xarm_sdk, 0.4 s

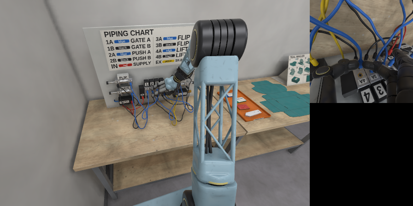R 797 -116 150, 38 34 -86, 0 93 37, 6, tips 0 -17 159, 30 91 178, 0 12 161, -30 90 178. Base. Head -16 40. Camera 22 180 750, 74 -21 -64, -28 -96 0
arm.set_servo_cartesian([797.3, -115.7, 150.5, 156.6, 20.6, 171.2])
arm.set_gripper_position(34)
arm.move_thumb(0.0, -17.3, 158.5)
arm.move_index(30.3, 91.3, 178.0)
arm.move_middle(0.0, 12.1, 160.7)
arm.move_ring(-30.3, 90.3, 177.9)
base.move(0.0, 0.0, 0.0)
head.move(-16.1, 40.0)

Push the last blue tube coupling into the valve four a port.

arm.set_servo_cartesian([801.0, -117.9, 154.7, 155.8, 22.4, 170.9])
arm.set_gripper_position(0)
arm.move_thumb(0.0, -9.2, 153.6)
arm.move_index(30.3, 93.7, 176.6)
arm.move_middle(0.0, -1.9, 151.6)
arm.move_ring(-30.3, 93.3, 176.7)
base.move(0.1, 0.0, 0.0)
